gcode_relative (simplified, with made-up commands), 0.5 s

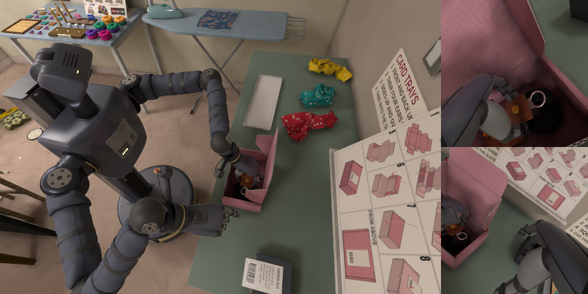R 558 -196 1005, 13 20 -97, 96 22 17, 71, tips 16 -12 123, 15 106 124, 6 43 74, -10 40 66, -21 39 60. L 614 5 850, 0 -5 -100, -100 -1 0, 46, tips 15 -17 124, 23 -77 125, 6 -78 125, -10 -42 56, -22 -41 51. Base. Camera 643 -344 1605, -19 53 -83, 96 26 -6

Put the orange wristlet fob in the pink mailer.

T2 G91 G1 X0.0 Y0.2 Z-4.9 A0.0 B0.0 C0.0 S31.2
